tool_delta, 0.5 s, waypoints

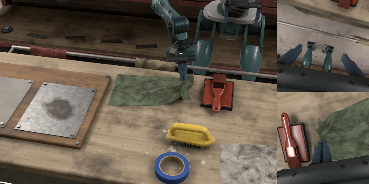R 153 969 1198, 10 95 -28, -98 15 13, 2. L 398 844 1403, 0 100 0, -98 0 22, 110. Camera 1902, -2 66 75, 100 2 0

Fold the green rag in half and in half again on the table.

R496493519493498496503 L500500500
